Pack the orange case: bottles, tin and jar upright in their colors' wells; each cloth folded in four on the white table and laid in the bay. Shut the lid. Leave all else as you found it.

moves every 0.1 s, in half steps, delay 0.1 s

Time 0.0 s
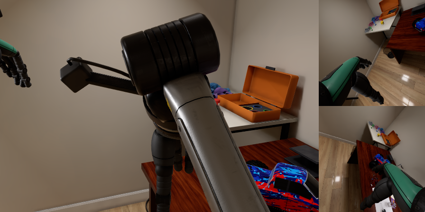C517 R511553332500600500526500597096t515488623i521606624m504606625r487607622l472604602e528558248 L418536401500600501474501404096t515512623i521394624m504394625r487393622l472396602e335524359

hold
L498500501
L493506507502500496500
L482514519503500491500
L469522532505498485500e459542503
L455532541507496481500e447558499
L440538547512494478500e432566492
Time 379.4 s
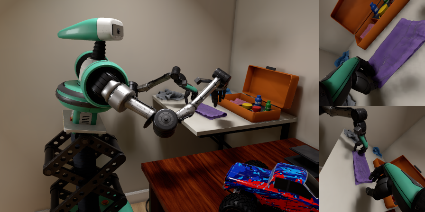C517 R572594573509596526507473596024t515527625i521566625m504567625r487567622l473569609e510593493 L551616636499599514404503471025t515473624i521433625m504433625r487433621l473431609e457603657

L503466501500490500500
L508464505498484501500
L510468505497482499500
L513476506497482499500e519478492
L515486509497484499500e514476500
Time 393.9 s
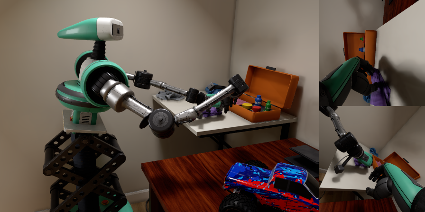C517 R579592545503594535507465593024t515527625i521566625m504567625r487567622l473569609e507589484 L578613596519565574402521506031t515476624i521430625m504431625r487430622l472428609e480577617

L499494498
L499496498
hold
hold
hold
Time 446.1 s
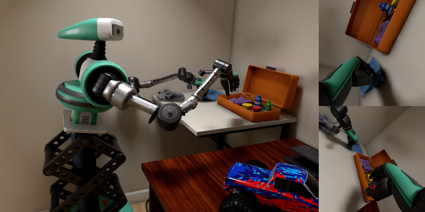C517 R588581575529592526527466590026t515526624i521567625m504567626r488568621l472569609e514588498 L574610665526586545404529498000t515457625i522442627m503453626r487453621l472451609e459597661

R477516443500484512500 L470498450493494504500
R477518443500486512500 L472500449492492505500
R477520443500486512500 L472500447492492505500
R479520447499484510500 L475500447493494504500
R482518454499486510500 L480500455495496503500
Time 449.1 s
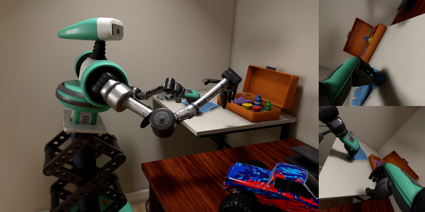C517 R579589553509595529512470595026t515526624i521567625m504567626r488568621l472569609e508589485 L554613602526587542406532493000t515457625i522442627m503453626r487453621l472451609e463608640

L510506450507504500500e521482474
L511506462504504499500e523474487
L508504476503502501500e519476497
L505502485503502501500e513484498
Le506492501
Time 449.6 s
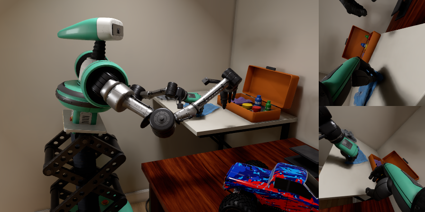C517 R579589553509595529512470595026t515526624i521567625m504567626r488568621l472569609e508589485 L556614591527584546405532498000t515457625i522442627m503453626r487453621l472451609e468603634

L501500497
hold
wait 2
L500498500t500499499i499502498m500497500r500495501l499495501
Lt500510500i500495499m499487500r499486501l499488501e504492507
Lt501515499i500490499m499481500r500483501l500482500
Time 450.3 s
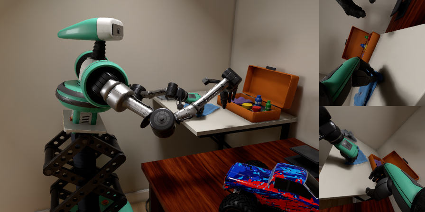C517 R579589553509595529512470595026t515526624i521567625m504567626r488568621l472569609e508589485 L556614591528584546405532498000t515457625i521442626m503451626r487450622l471448610e469602634

L498498501t500517499i500490500m501484500r501488500
Lm501490500r501491499l501493499
Lr501494499l501495500
L500498500r500496500
hold
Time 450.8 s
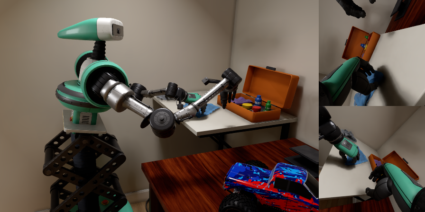C517 R579589553509595529512470595026t515526624i521567625m504567626r488568621l472569609e508590485 L556614591527584546405532498028t515474624i521432626m504432626r488432621l472431609e469601635

hold
hold
Le503492505
L500496500
L498494501
L498494501
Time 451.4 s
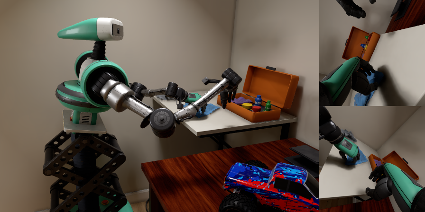C517 R579589553509595529512470595026t515526624i521567625m504567626r488568621l472569609e508589485 L556614591528584546405532498028t515475624i521432626m504432626r488431622l473429610e470599635

L500494500
L500494500
L500494500498500501500
L500494500
hold
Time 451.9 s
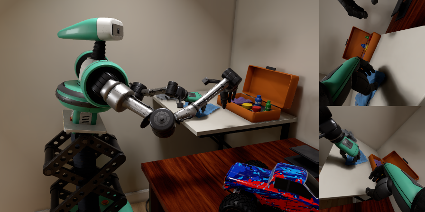C517 R579589553509595529512470595026t515526624i521567625m504567626r488568621l472569609e508589485 L556612591527585546405531498028t515475624i521432626m504432626r488431622l473429610e470599635

L497498499
hold
hold
L499490503497504499500e500494512
L497478507494508499500e500492522
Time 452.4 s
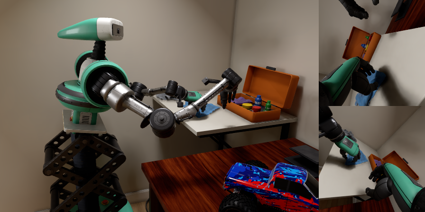C517 R579589553509595529512470595026t515526624i521567625m504567626r488568621l472569609e508589485 L556612591527585546405531498028t515475624i521432626m504432626r488431622l473429610e470599635

L493468512493510500500
L491466515491514501500
L491468523489520505500
L490474528489526509500
L487478535492528510500
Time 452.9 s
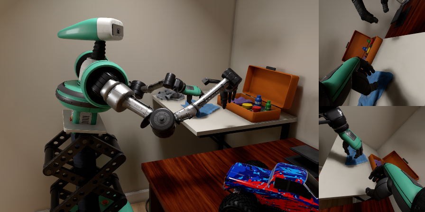C517 R579589553509595530512470595026t515526624i521567625m504567626r488568621l472569609e508589485 L554604595531589535405530509028t515475624i521432626m504432626r488431622l473429610e467598646

L486482538492526510500
L489488534491522508500
L490492528494518506500
L492496520496514505500
L494498513497508502500
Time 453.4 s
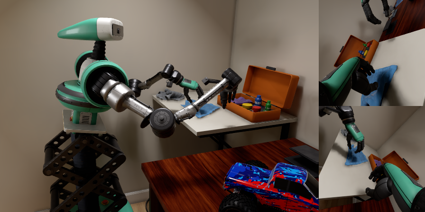C517 R579589553509595529512470595026t515526624i521567625m504567626r488568621l472569609e508589485 L551601602530592523407524527028t515475624i521432626m504432626r488431622l473429610e463598655

hold
hold
hold
L499498506499504503500
L497500509499508503500
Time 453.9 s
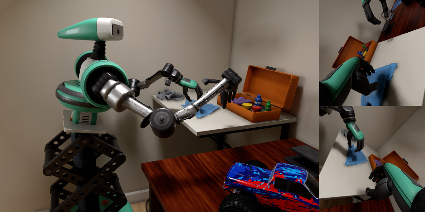C517 R579589553509595529512470595026t515526624i521567625m504567626r488568621l472569609e508589485 L551601603530593521407523530028t515475624i521432626m504432626r488431622l473429610e461599657

L494500516498512504500
L490502521499518506500
L490500525497520507500e482490531
L490500525497520507500
L493500519499516506500
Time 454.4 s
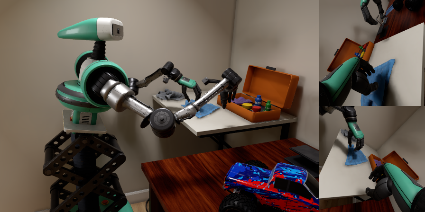C517 R579589553509595529512470595026t515526624i521567625m504567626r488568621l472569609e508589485 L549601609528595515412519543028t515475624i521432626m504432626r488431622l473429610e457597663

L495502510499510503500
hold
hold
L500498500
hold
hold
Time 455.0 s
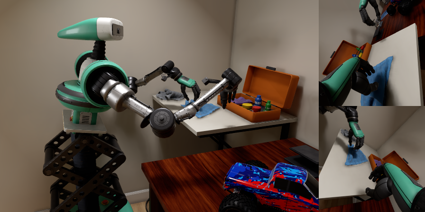C517 R579589553509595529512470595026t515526624i521567625m504567626r488568621l472569609e508589485 L548602611527595513414518548028t515475624i521432626m504432626r488431622l473429610e456597664

Le502526477
L497500499e503550450
L499502498499500503500e501558435
L499502498e502552430
Le500548426
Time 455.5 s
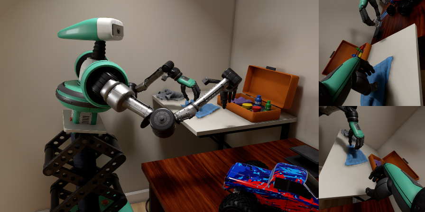C517 R579589553509595529512470595026t515526624i521567625m504567626r488568621l472569609e508589485 L548602611527596513414517548028t515475624i521432626m504432626r488431622l473429610e456608652

Le499542422
L500500500500502500500e501532428
Le500516457
hold
hold
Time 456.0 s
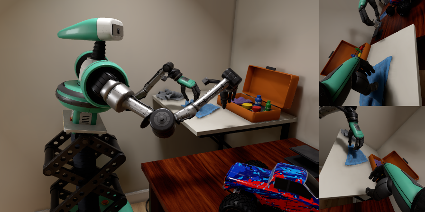C517 R579589553509595529512470595026t515526624i521567625m504567626r488568621l472569609e508590485 L548602611527596513414518548028t515475624i521432626m504432626r488431622l473429610e456615638

hold
hold
R495500508t500499500i500501500m500501500r500501500l500501500 L497498502502502499500
R489502517499498498500 L494498506503506501500e497496521
R481502526496496498500 L492500513501510502500e495492532
R475504535495496496500l500501500 L489500517501512502500e492492536
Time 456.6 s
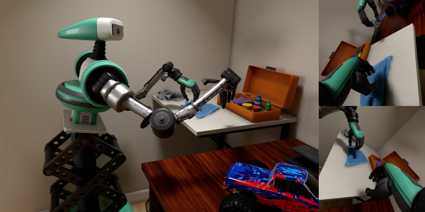C517 R578589554509595529511470595027t515526624i521568625m504568626r488569621l472570609e508590485 L547602611527595513415517550028t515475624i521432626m504432626r488431622l473429610e456614640

R467508548492496495500 L485498522503516501500e491490544
R462514556492494495500 L483500525504520502500e488486551
R460516560492492495500 L481500529502522503500e487488542
R462518558491492494500 L481500529502522503500
R463522557491494494500 L480502528504522502500
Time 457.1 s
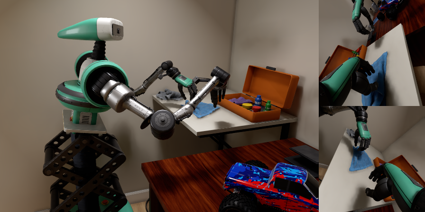C517 R569592567512597523505476597028t515525624i521568625m504568626r488569621l472571609e508592488 L544602617527596512424514563028t515475624i521432626m504432626r488431622l473429610e453611651

R465522556491494494500 L480504528504522502500
R464526555490492495500 L480506528504522502500
R465528556488490493500 L481510526505520504500
R467534555488490493500 L481516526505520504500
R469536551488490493500 L480520525506520501500
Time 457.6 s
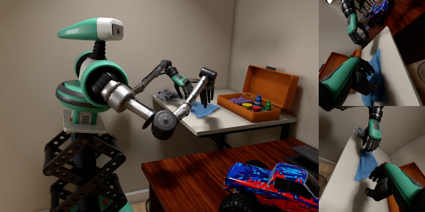C517 R558600583517598514496486599028t515525624i521568625m504568626r488569621l472571609e510595495 L538604625527596510439509579028t515475624i521432626m504432626r488431622l473429610e449611658

R472534542488492493500 L483520521506516501500
R479528533491494494500 L485516517504512502500
R485520522495496496500 L489512512502508503500
R492512513 L495508508501506502500
R496504505500498500500
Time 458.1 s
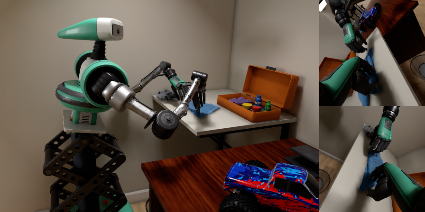C517 R553608592521598507490495599028t515525624i521568625m504568626r488569621l472571609e510597500 L534609630527596511449505586028t515475624i521432626m504432626r488431622l473429610e446611660

L498500501
R500500500
hold
Lt500498500i500502499m500502499r500502500l500502500
R500500500 L500502500t500496499i500504499
R501502502 L498508501t500498500i500501500m500502500
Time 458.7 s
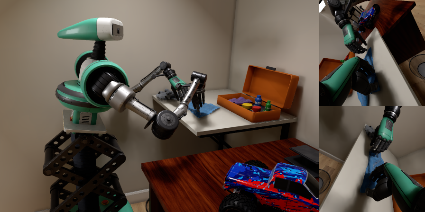C517 R553608593521598508489495599028t515525624i521568625m504568626r488569621l472571609e510597500 L534609630527596510450505586026t515474624i521433625m504433625r488432622l472430610e445611661

R501506504 L497514502t500498500i500501500
R502508506 L497516502t501494499i500503499m500501500
R503510505497500499500 L498520504t500501500i500499500m501500500
R503514505 L498520504
R501514504 L501516504i500498501
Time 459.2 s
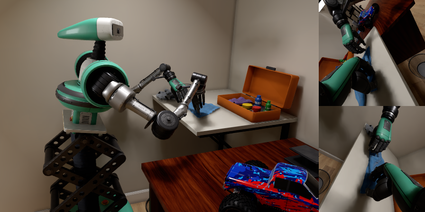C517 R553610594521598506489496599028t515525624i521568625m504568626r488569621l472571609e510598502 L533614631527596511450504586021t515470623i521435625m504434625r488433622l472431610e443613661

R501514504 L503512505
R502514503 L512510507m499500500
R503516501 L520506508
R501514502500502500500 L524502508
R501510502 L523500509
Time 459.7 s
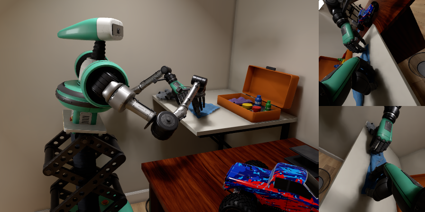C517 R554614595521598506489496599028t515525624i521568625m504568626r488569621l472571609e510599502 L536616633526596510450504586024t515473624i521434626m504434625r488433622l472431610e443613660

R499506503 L519500507
R500506500 L513500506
L509498503
R500500500 L507498503
hold
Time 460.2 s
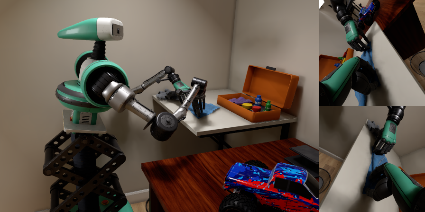C517 R554616595521598506490496599028t515525624i521568625m504568626r488569621l472571609e509600502 L541616635526596511450504586024t515473624i521434626m504434625r488433622l472431610e447611660

hold
hold
L501500502502498499500i500501500r500503500l500503500
L502500503502494499500t500496499i500504499m500502499r500506500l500506500
L502500503500494500500t500499501i500501500m500501500r500501500l500501500
L501500504500494500500t500499500i500501500r500503500l500502500
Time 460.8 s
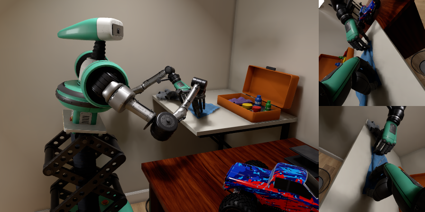C517 R554616595521598506490496599028t515525624i521568625m504568626r488569621l472571609e509600502 L541617635527596512448504585021t515471624i521436625m504435625r488437622l472435610e447611660

Lt500496499i500503499m500501500r500503500l500503500
Lt500499500i500499500m501500500r500498500l500498500
Li500499500
Lt500502501
hold
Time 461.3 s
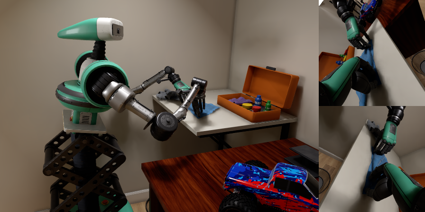C517 R554616595521598506490496599028t515525624i521568625m504568626r488569621l472571609e509600502 L541617636526596512446504584020t515470624i521436625m505435625r488435622l472433610e446611660

R500502500 L500500500m499500500
R500504500 L501502502
R500506500 L503506501
R500506500 L502506499
R500506500 L500506500
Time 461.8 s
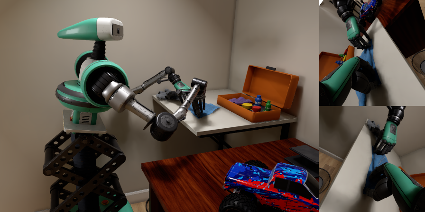C517 R554617595521598506490496599028t515525624i521568625m504568626r488569621l472571609e509600502 L542618636527596512446504584021t515471624i521436625m504435625r488435622l472433610e446611660

R500508500 L501506502
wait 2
R503508501 L503506501i500499501
Ri500501501
Rt501501500 Li500498501
L501508502
hold
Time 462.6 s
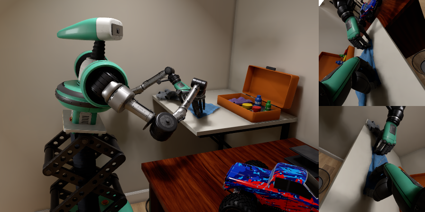C517 R554617595521598507490495599027t515525624i521567625m504568626r488569621l472571609e509600502 L542618636527596512446505584021t515471624i521436625m504435625r488435622l472433610e446611660

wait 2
R502508499500498500500i500502500 L501508502498500501500i501497500
R502510499503498501500 L501508502497500499500t501500500
Ri500502500 L501508502496500498500
R502510499503500501500
Li500498501
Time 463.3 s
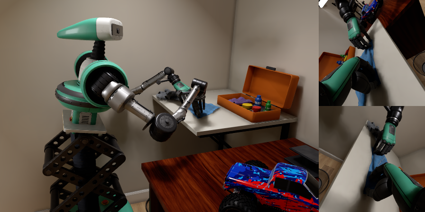C517 R554617595521597509489493599028t515526624i521569625m504568626r488569621l472571609e508601501 L542618636528595510446507584021t514471624i521435625m504435625r488435622l472433610e445612660

Rt501500501
hold
L503508501498500501500
hold
R503510501t502499500i500499500
Rt501504500i500497500m500497500r500497500l500497500 Lt501498500i500503500m500502500r500503500l500504500
R503510501498500501500t501506500i500495500m500494500r500495500l500495500 Lt501496500i500506500m500505500r500506500l500506500
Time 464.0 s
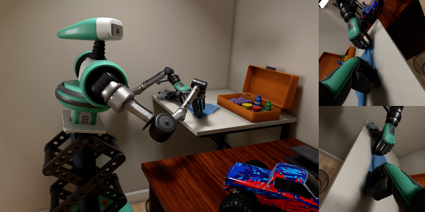C517 R554617595521597509489493599027t515526625i521569625m504568626r488569621l472571609e508601501 L542618636528595510446508584021t514471624i521435626m504435625r488435622l472433610e445612660

Ri500495500l500495500 L503510501l500506499
R502510503498500501500t500506500i500495500m500494500r500495500l500495500 L503510501501500502500t501496500i500507499m500505500r500506500l500507499
Rt501506500i500494500m500494500r500495500l500495500 Lt500496500i500507499m500505500r500506500l500506500
Rt501506500i500494500m500494500r500495500l500495500 Lt500496500m500505500r500506500
Rt501507500i500494500m500494500r500495500l500495500 Lt500496500i500506500m500505500r500506500l501505500
